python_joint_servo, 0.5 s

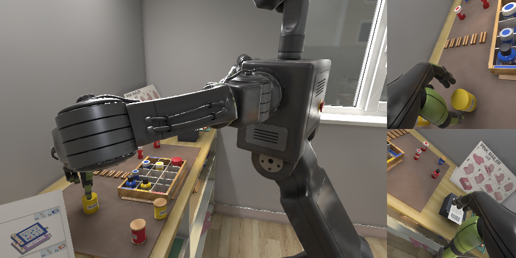R joints 53 84 -41 127 -97 68 -161, 402 -301 1050, -1 -1 -100, 92 40 -1, 96, tips 15 -12 123, 21 106 124, 4 106 125, -13 107 122, -28 104 102. L joints 89 79 -111 98 93 -32 -10, 469 394 888, 0 0 -100, -90 43 0, 54, tips 15 -12 124, 24 -81 126, 7 -81 125, -10 -40 66, -22 -40 59. Torso joints 441. Base. Camera -159 684 1301, 56 -76 -33, -80 -60 0
right.servo_j([0.929, 1.458, -0.713, 2.216, -1.698, 1.184, -2.801])
right.gripper.move(0.096)
right.move_thumb(0.015, -0.012, 0.123)
right.move_index(0.021, 0.106, 0.124)
right.move_middle(0.004, 0.106, 0.125)
right.move_ring(-0.013, 0.107, 0.122)
right.move_little(-0.028, 0.104, 0.102)
left.servo_j([1.561, 1.381, -1.939, 1.718, 1.629, -0.557, -0.176])
left.gripper.move(0.054)
left.move_thumb(0.015, -0.012, 0.124)
left.move_index(0.024, -0.081, 0.126)
left.move_middle(0.007, -0.081, 0.125)
left.move_ring(-0.010, -0.040, 0.066)
left.move_little(-0.022, -0.040, 0.059)
torso.move(0.441)
base.move(0.000, 0.000, 0.000)

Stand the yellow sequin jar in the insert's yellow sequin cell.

left.servo_j([1.545, 1.371, -1.941, 1.704, 1.642, -0.541, -0.201])
left.move_ring(-0.010, -0.040, 0.065)
